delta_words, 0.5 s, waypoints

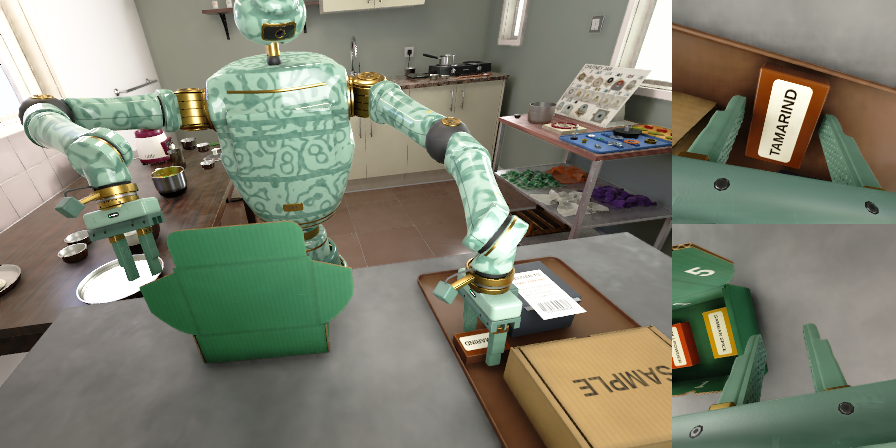R -370 347 481, 19 92 -34, -98 18 -6, 34. L 216 486 406, 1 100 -10, -15 10 98, 65. Base. Camera 509, -4 50 87, 100 7 0

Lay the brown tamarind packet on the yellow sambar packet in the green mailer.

R right 0 L away 1 tipaway 0 close 6 B500500500
